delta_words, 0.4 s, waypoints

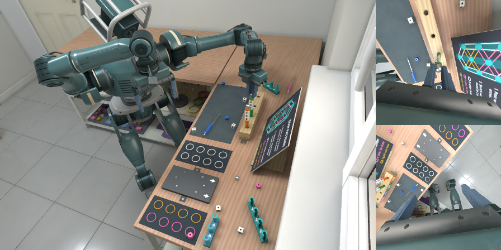R -173 538 688, 0 100 0, -88 0 -47, 110. L 177 700 881, 0 100 0, 60 0 -80, 15. Base. Camera 1638, -9 69 72, 99 13 0

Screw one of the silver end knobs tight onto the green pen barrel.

R right 0 L right 1 near 1 cw 52 close 15 B500500500
